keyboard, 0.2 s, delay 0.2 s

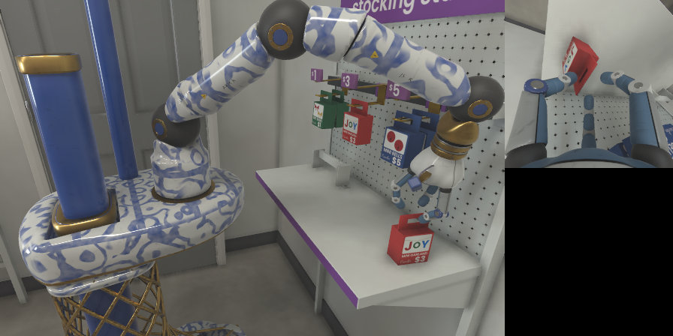R 344 329 572, -5 95 30, -14 -30 94, 41, tips 0 -29 147, 25 14 146, -25 14 146. Base. Camera 461, -1 38 93, 100 2 0

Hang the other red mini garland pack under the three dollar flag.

> f4 s1
